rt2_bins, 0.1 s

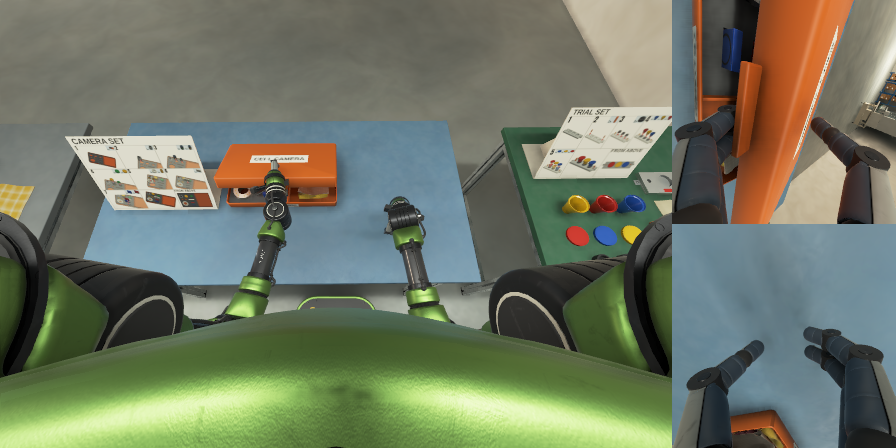R 438 -205 72, 5 0 -100, -97 23 -5, 44, tips 0 -31 146, 12 29 146, -12 30 147. L 584 205 152, 68 11 -72, 71 15 69, 60, tips 0 39 145, 12 -38 147, -12 -39 147. Base. Head 0 69. Camera 88 0 953, 36 0 -93, 0 -100 0

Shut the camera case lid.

0 128 128 128 128 128 128 166 128 128 128 128 128 128 128 128 128 126 128 123 129 126 128 129 128 128 128 128 128 128 128 127 127 128 128 128 128 128
